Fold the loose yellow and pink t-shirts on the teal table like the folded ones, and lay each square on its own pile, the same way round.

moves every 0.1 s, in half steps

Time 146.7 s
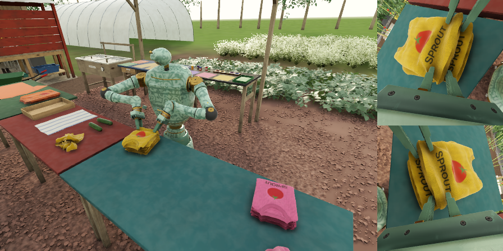C528 R407673562518575437462446425028e332626627 L436675552447576462516552584029e534639551

R499494502505498497500 L499494502505502497500
R503494511507498498500 L505494512507502498500
R507494521507498498500 L507494521507502498500
R510496525509498498500 L510494525507502498500
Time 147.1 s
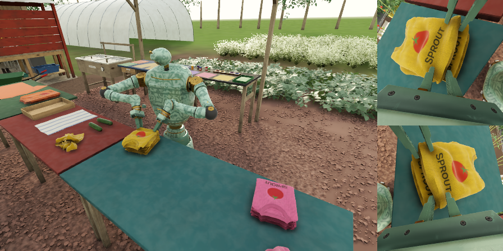C528 R408672564520578441462450422028e331624627 L437674555448579467518548586029e534637551

R511496530509498498503 L511496530509502496500
R511496534511498497500 L511496534512502495500
R511494536513498497500 L513494537512502495500
R512488532514496495500e497474497 L511488534514502493500
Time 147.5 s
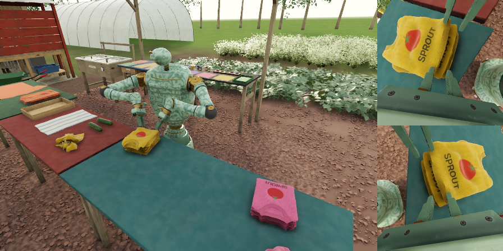C528 R410671571523582447462458418031e331622627 L439673561450583474521541589029e534636550

R511480528516496494504e497468497 L511480530516504494506
R502464521520496495500 L512464518519504493500
R496454514521496493503 L512452508519504493503
R495460505514498493500 L508458500516504496500
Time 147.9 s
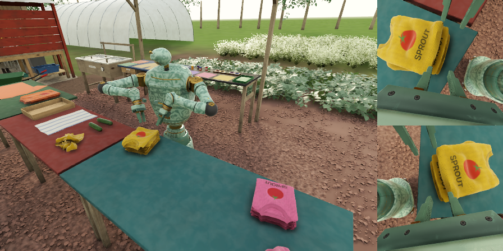C528 R411664576528587460463471412038e329614628 L442666566454588486525528593038e534628547

R492470498509498496506 L504472495511504497506
R488468492509498498500 L504470486509502498500
R485460488509498496506 L505460481509502496506
R479454484511496497500 L507452475512502495500
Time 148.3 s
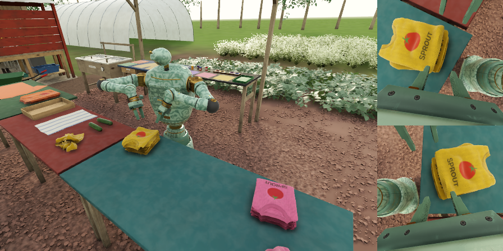C528 R408656574531589466463478410050e329608629 L443659563456589494527520594050e536622547

R474450481513496497506 L506448469512502495507
R471450476515498498500 L506450464510502492500
R471452471516498500506 L507452460508502492505
R469454469516498502500 L506454456507502489500
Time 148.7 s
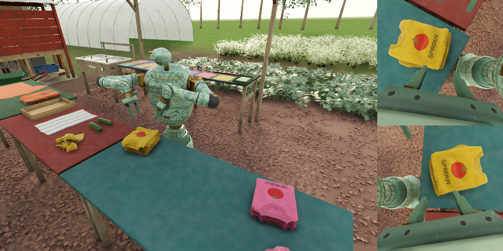C528 R402646569533592477465489407062e329601629 L444648555460592502530511595062e536614546

R467458468516498502504 L506458454507502489504
R465462468517498505500 L507462452505502489500
R464464465517498507503 L505464450502502486503
R468470466514498508500 L504470454499500487500
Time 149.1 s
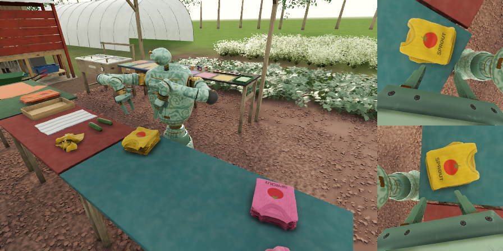C528 R395637562530595490467500406069e333595623 L445640544469595507532504595069e532606545

R471476469512498509500 L503476459499500489500
R479482478511498507500 L503484468498500491500
R485490486507500506500 L504488478498500493500
R492494492 L503494490
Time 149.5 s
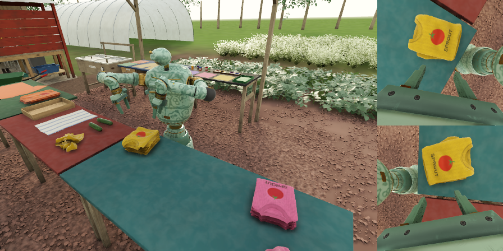C528 R390633556525597498468506405069e338591618 L446636537476597506532502595069e528602544

hold
R499500502500500500500
R499500502
R500500500500500500496 L500500500500500500496
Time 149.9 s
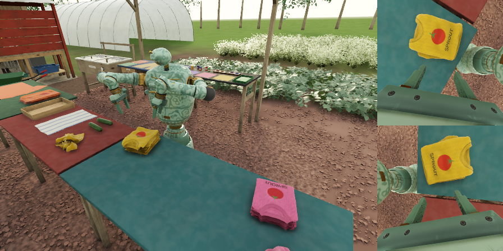C528 R389633556525597498468506405067e338591618 L446636536476597506532502595068e528601544

R498508493497500497500 L498506493501500502500
R493518486493502494492 L496514484502500507493
R488528476491502489500 L493524473505498512500
R488538470487502486494 L489532466506500516493
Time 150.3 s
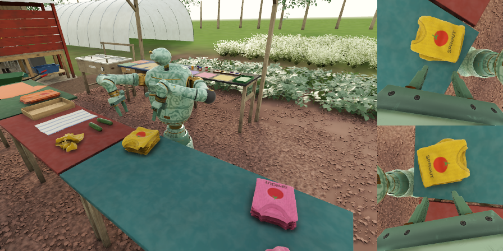C528 R388637552531595493468503405051e336595619 L445640532470595509532501595050e529605544

R486546461485502488500 L485540457504500518500
R482550454487502488500 L482546452502500517500
R481550449489502493500 L481546449499500512500
R483550448492502498500 L479546447496498507500
